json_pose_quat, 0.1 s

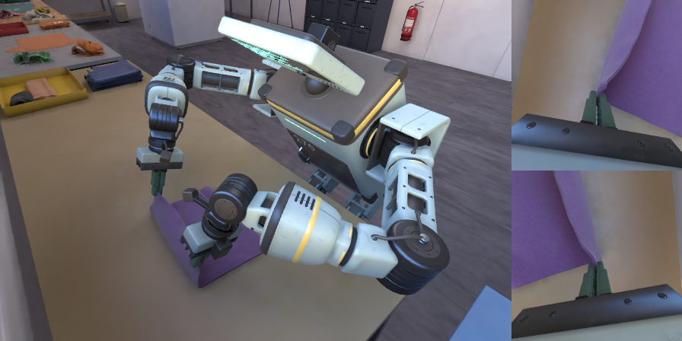R 604 -139 79, 34 12 -93, 94 -6 34, 3. L 621 133 80, 33 -27 -90, -94 -9 -32, 4. Base. Camera 750 516 626, -48 -63 -61, -80 60 0
{"right": {"position": [0.604, -0.139, 0.079], "rotation": [0.078, 0.709, 0.680, 0.169], "gripper": 0.003}, "left": {"position": [0.621, 0.133, 0.080], "rotation": [0.017, -0.705, 0.674, -0.218], "gripper": 0.004}, "base": [0.000, 0.000, 0.000]}

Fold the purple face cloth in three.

{"right": {"position": [0.584, -0.138, 0.068], "rotation": [0.125, 0.702, 0.671, 0.206], "gripper": 0.000}, "left": {"position": [0.607, 0.135, 0.067], "rotation": [0.067, -0.702, 0.664, -0.250], "gripper": 0.003}}
